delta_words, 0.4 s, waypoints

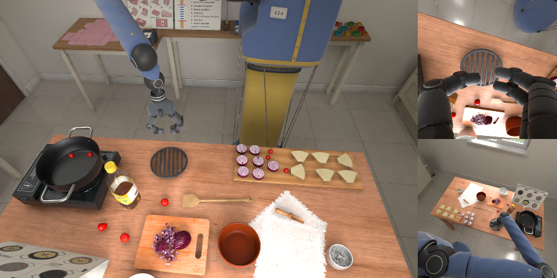R -207 812 722, 5 99 -11, 99 -3 12, 24, tips 0 -24 159, 15 22 160, -15 22 160. Base. Camera 970, -2 77 64, 100 3 0

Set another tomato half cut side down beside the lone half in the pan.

R right 147 down 32 away 23 tipaway 3 cw 13 tipright 1 open 1t500500500i500500500m500500500 B500500500
